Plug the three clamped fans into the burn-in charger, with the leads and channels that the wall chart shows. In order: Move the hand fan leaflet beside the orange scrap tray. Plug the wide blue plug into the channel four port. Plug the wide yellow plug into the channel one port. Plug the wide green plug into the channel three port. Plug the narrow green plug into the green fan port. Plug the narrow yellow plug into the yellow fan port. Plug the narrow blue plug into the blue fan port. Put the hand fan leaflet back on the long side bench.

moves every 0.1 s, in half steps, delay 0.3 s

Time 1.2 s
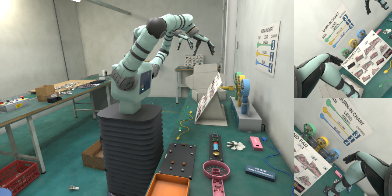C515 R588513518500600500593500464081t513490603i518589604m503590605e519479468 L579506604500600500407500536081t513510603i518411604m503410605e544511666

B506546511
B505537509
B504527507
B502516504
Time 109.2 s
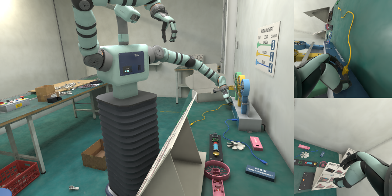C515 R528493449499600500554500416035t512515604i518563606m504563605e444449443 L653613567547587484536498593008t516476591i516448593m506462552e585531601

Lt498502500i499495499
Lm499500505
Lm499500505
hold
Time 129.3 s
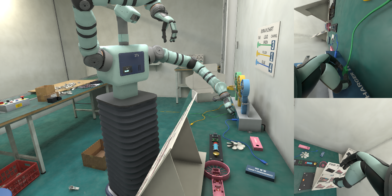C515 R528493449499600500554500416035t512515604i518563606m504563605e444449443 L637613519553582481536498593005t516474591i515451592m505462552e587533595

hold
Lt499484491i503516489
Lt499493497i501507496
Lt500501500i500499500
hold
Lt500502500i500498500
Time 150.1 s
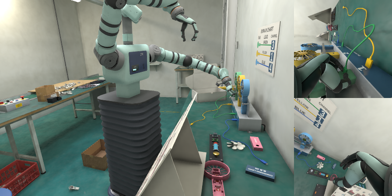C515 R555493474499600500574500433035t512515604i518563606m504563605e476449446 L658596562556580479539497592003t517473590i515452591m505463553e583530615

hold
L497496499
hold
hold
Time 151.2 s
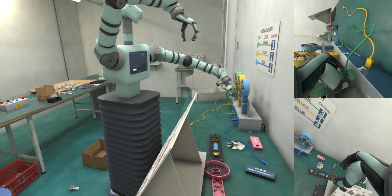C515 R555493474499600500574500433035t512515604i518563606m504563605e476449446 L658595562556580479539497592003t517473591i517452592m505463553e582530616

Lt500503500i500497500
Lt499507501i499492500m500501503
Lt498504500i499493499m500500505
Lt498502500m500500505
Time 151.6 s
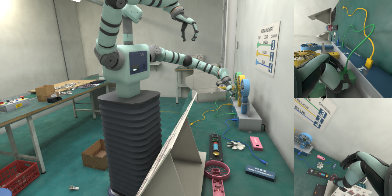C515 R555493474499600500574500433035t512515604i518563606m504563605e476449446 L658595562556580479539497592007t517476591i515450592m505463553e582530616

Lm500500505
Lm500500505
hold
L493486500498500501500
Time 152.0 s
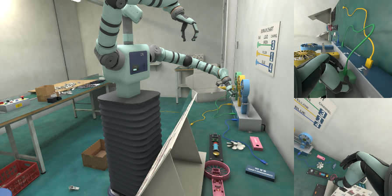C515 R555493474499600500574500433035t512515604i518563606m504563605e476449446 L658595562556580479539497592013t515479591i514443591m505463558e582530616

L485466506497500502500
L462450502496508505500
L432446489500522507500
L408462469505536511500
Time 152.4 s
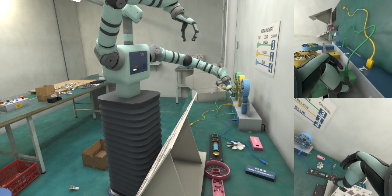C515 R555493474499600500574500433035t512515604i518563606m504563605e476449446 L657594562555580478539498592013t515479591i514443591m505463562e582529617

L399488448510550515500
L398508432512560518500
L400516425515562519500
L399518427519562516500
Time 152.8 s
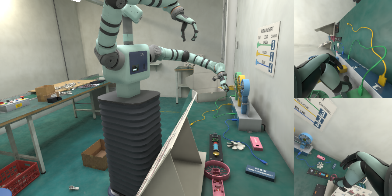C515 R555493474499600500574500433035t512515604i518563606m504563605e476449446 L639586556543585469561499579013t515479591i514443591m505463562e581520624

L397516428521564512500
L396514426521564510500
L394516427522564507500
L394516427523564506500
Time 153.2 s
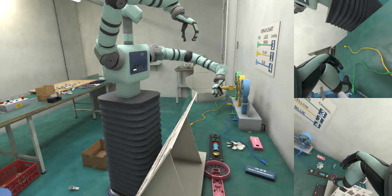C515 R555493474499600500574500433035t512515604i518563606m504563605e476449446 L617590540517593467590499543013t515479591i514443591m505463562e586521612

L395516424524564503500
L395516424522564500500
L394516427522564497500
L394520427523562494500
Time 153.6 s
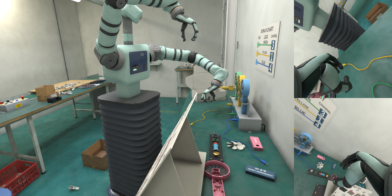C515 R555493474499600500574500433035t512515604i518563606m504563605e476449446 L597594527501597477600499502013t515479591i514443591m505463562e589522597

L395526429520560491500
L414534442515550490500
L452542470508528494500
L482536491503510498500
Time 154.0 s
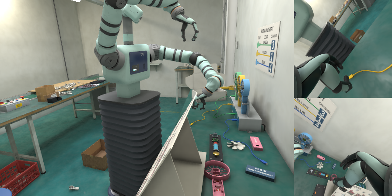C515 R555493474499600500574500433035t512515604i518563606m504563605e476449446 L574600511497600494590500456013t515479591i514443591m505463562e587523568

L496518501
hold
hold
hold
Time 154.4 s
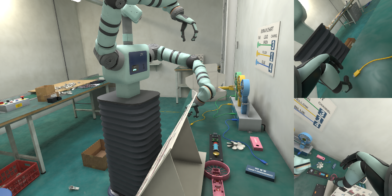C515 R555493473499600500574500433035t512515604i518563606m504563605e476449446 L565608505500600501580500439013t515479591i514443591m505463562e578528550

hold
hold
hold
hold
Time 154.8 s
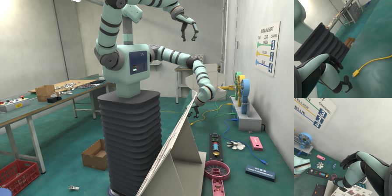C515 R555493473499600500574500433035t512515604i518563606m504563605e476449446 L565608505500600500580500440013t515479591i514443591m505463562e578528551

hold
L499508506
L500518510
L502528513
L503534515
L501538512
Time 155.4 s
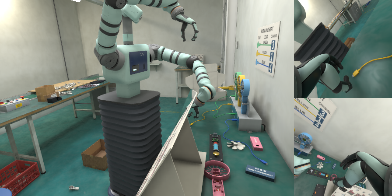C515 R555493473499600500574500433035t512515604i518563606m504563605e476449446 L565609505500600500580500440013t515479591i514443591m505463562e578529551

L500536507
L499528506
L498518504
L497508502
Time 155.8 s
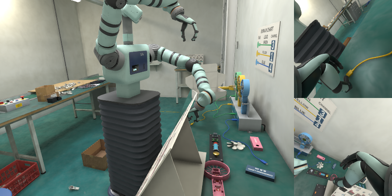C515 R555493473499600500574500433035t512515604i518563606m504563605e476449446 L566618508500600500580500440013t515479591i514443591m505463562e576535551

L498500501
hold
hold
Lt499499500i500500501
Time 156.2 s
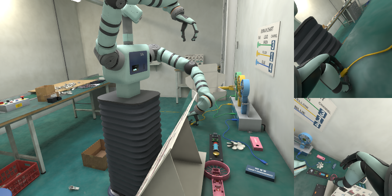C515 R555493473499600500574500433035t512515604i518563606m504563605e476449446 L566622509500600501580500440013t515479591i514443591m505463562e575537550

hold
L501498502
L501500502
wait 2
Lt501496500i501505500
hold
Lt501496500
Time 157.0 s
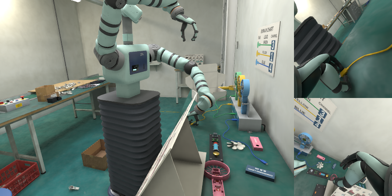C515 R555493473500600500574500433035t512515604i518563606m504563605e476449446 L566622508500600500580500440012t514478591i514443591m505463562e575537550

Li500504501
Lt500498500i500504501
Li500504501
Lt500498500i500505500
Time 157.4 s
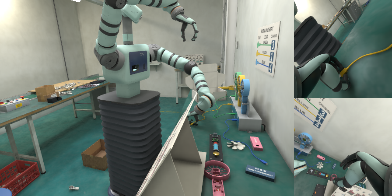C515 R555493473499600500574500433035t512515604i518563606m504563605e476449446 L566622508500600500580500440007t514475591i515447591m505463562e575537550

Lt500501500i500501500
Lt500499499i500502499m500500499
Lt501496497i501504497m500500497
Lt501495497
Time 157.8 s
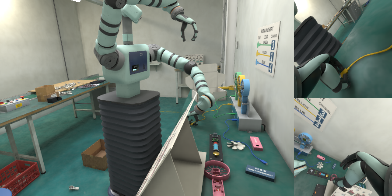C515 R555493473500600500574500433035t512515604i518563606m504563605e476449446 L566622509500600500580500440003t515473591i515451592m506463562e575537550

Lt501494498i501506498m500500497
Lm500500497
hold
L498498501m500500497
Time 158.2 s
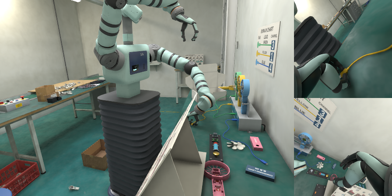C515 R555493473499600500574500433035t512515604i518563606m504563605e476449446 L566622508500600500580500440003t515473590i516451591m506463559e575537550

L498498501493498505500t500495498i501504498
L498498501484498511500t500496498m500500498
L499498503472500519500t500497499i500503499m500500498
L501498504463500528500
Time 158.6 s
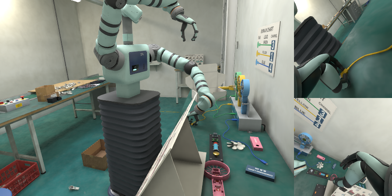C515 R555493473499600500574500433035t512515604i518563606m504563605e476449446 L566622508500600500580500440003t515473590i515452591m506463556e575537550

L501498504458500531500i500502499
L499498503458500531500t500497499
L498500504458500531500m500500501
L498500504457500532500t500498499
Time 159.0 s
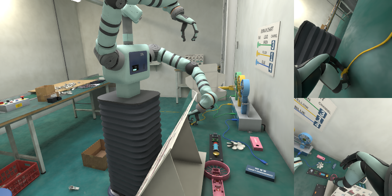C515 R555493473499600500574500433035t512515604i518563606m504563605e476449446 L566621508481595474580500440003t515473590i515452591m506463554e579540562

L499500503462498529500
L498500501471498522500i500502500m500500501
L497500502482500512500
hold
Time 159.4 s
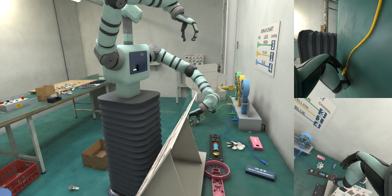C515 R555493474499600500574500433035t512515604i518563606m504563605e476449446 L565621507463578450580500440003t514473590i515452591m506463555e580544569

Lm500500501
hold
hold
Lt501492497i501505497
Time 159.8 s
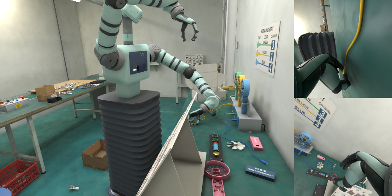C515 R555493474499600500574500433035t512515604i518563606m504563605e476449446 L565621507457569442580500441003t514474590i515452591m506463556e578548572

Lt502486494i502511494
Lt503480489i504516489m500500499
L498498501m500500498
L498492501i503517489
L497480499t503480488m500499498
L497468499i504518488
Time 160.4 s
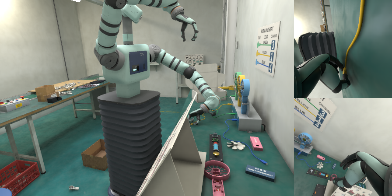C515 R555493474499600500574500433035t512515604i518563606m504563605e476449446 L565620507457569442580500441002t514473590i517452591m506463556e578548572

L497462502
L496460501
L497462499
L497470499501502502500
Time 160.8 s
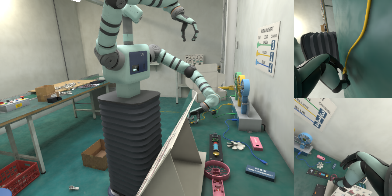C515 R555493473499600500574500433035t512515604i518563606m504563605e476449446 L565616507457569442580500441003t514473591i515452592m506462554e581545575

L497478499
L498486501
hold
hold
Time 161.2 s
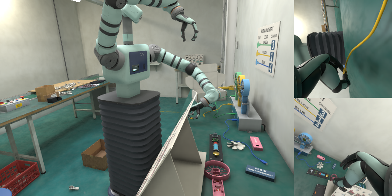C515 R555493474499600500574500433035t512515604i518563606m504563605e476449446 L565610507457570442580500440003t514473591i516452592m506462553e582542576

hold
L498474501499498498500
L505452504499494498500
L533452513502476499500
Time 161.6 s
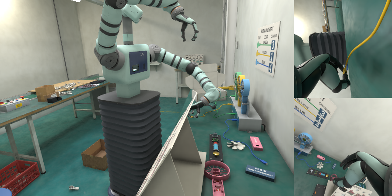C515 R555493474499600500574500433035t512515604i518563606m504563605e476449446 L565609507457569443580501440003t514473591i516452592m506462553e583541577

L561464521505456497500
L574476527506448498500
L577486527506444498500
L577492527506444498500
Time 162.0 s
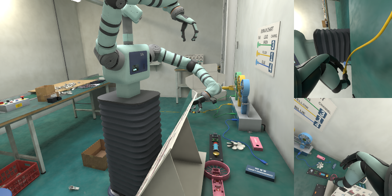C515 R555493473499600500574500433035t512515604i518563606m504563605e476449446 L571601509466571438587499451003t514473591i516452592m506462553e585537583

L577492527506444498500
L576490526507444500500
L576490526506444501500
L576492526506444501500
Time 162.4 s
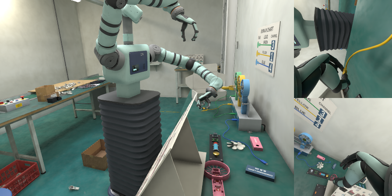C515 R555493474499600500574500433035t512515604i518563606m504563605e476449446 L591598515498575434600500496003t514472591i515452592m506462553e585535600

L577492527506444501500
L577492527506444501500
L576492526507444503500
L577492524507444503500
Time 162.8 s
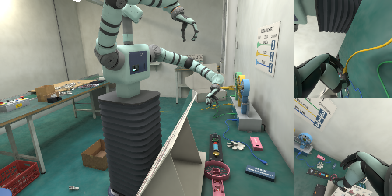C515 R555493474499600500574500433035t512515604i518563606m504563605e476449446 L607597521521578441594500533003t514472591i515452592m506462553e584534607

L577490524505444504500
L577490524505444504500
L573492525505446504500
L557492519504458502500
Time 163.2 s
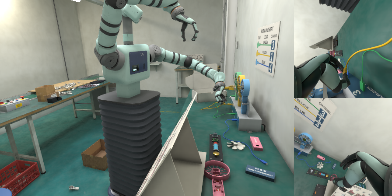C515 R555493474499600500574500433035t512515604i518563606m504563605e476449446 L628596528542582460568501573003t514472591i515452592m506462553e584531611

L538494513503472501500
L519494506500484500500
hold
L497496499
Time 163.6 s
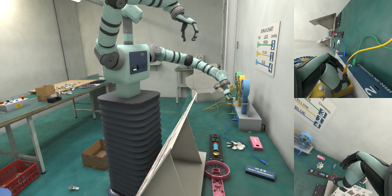C515 R555493474499600500574500433035t512515604i518563606m504563605e476449446 L641595533549584476544500590003t514472591i515452592m506462553e585529611

hold
L497496499502500499500
hold
hold
hold
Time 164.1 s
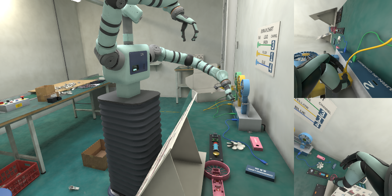C515 R555493474499600500574500433035t512515604i518563606m504563605e476449446 L643595533550584478539500592003t514472591i515452592m506462553e585528610

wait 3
L497498499501500497500
L497500499500502493500
L497498499500502490500
L497498499502500492500
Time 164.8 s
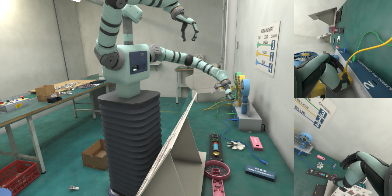C515 R555493474499600500574500433035t512515604i518563606m504563605e476449446 L643595533551584479539499592003t514472591i515452592m506462553e585528610

L497496499501500494500
hold
L497496499
hold
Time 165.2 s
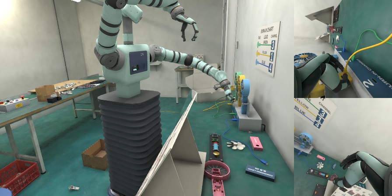C515 R555493474499600500574500433035t512515604i518563606m504563605e476449446 L643596533555581479540497592003t514472591i515452592m506462553e585528611

hold
hold
hold
L496494498
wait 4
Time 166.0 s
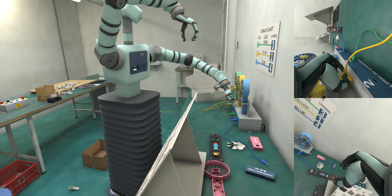C515 R555493474499600500574500433035t512515604i518563606m504563605e476449446 L643595533555580479540496592003t514472591i515452592m506462553e585528611

Lt504481489i504518486m500500499
hold
hold
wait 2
L498496497499500498500
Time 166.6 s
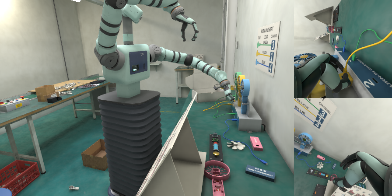C515 R555493474499600500574500433035t512515604i518563606m504563605e476449446 L643595533555580479540496592003t516473591i516452592m506462553e585528611

L500496493
L502496492498500497500
L500496493
L499496496
L498496497499500498500
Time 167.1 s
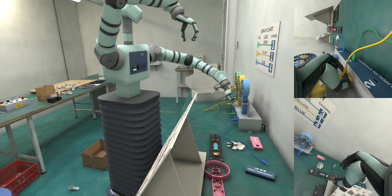C515 R555493474499600500574500433035t512515604i518563606m504563605e476449446 L643596532556580478540497592003t516473591i516452592m506462553e585528611

L501496497
L503496498
L503496498
L503496498
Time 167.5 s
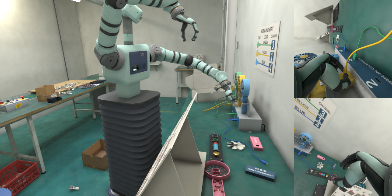C515 R555493474499600500574500433035t512515604i518563606m504563605e476449446 L644595531557579477540497592003t516473591i516452592m506462553e585529610

hold
hold
hold
L496496501
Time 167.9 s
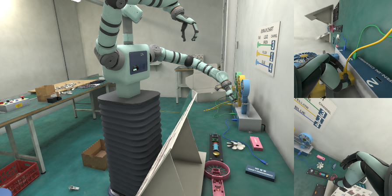C515 R555493474499600500574500433035t512515604i518563606m504563605e476449446 L645595531557579477540497592003t516473591i516452592m506462553e585530609

L489496502
L489498498
L492498496
L498496494
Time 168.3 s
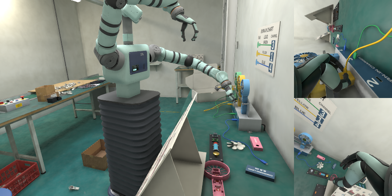C515 R555493474499600500574500433035t512515604i518563606m504563605e476449446 L645595531557579477540497592003t516473591i516452592m506462553e585529610

L501496494
L503496498
L503496498
hold
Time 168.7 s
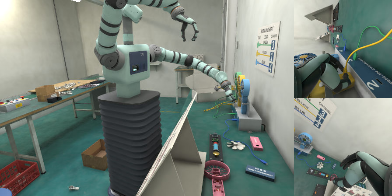C515 R555493474499600500574500433035t512515604i518563606m504563605e476449446 L644596530557579477540497592003t516473591i516452592m506462553e585530609

hold
Lt501480488
hold
hold
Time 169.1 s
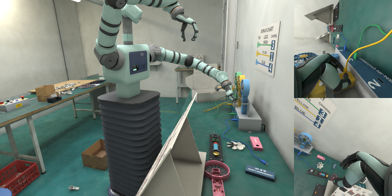C515 R555493474499600500574500433035t512515604i518563606m504563605e476449446 L645596530557579477540497592003t516473591i516452592m506462553e585530608

L503496501502506499500
L504496499502508499500
L505496497500496500500
L505496494500482500500
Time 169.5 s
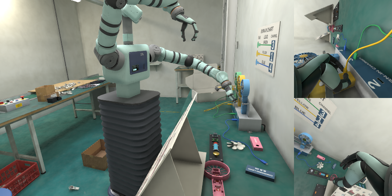C515 R555493474499600500574500433035t512515604i518563606m504563605e476449446 L645596530557579477541497591003t516473591i516452592m506462553e585530608

L505496497499490498500
L504496499499504498500
L504496499500508500500
hold
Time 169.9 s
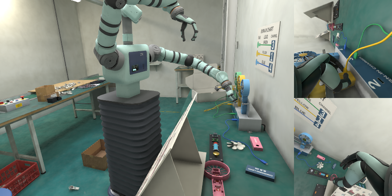C515 R555493474500600500574500433035t512515604i518563606m504563605e476449446 L645596530558579480536497593003t517473591i516452592m506462553e585529608

hold
hold
L506496498
L509496496
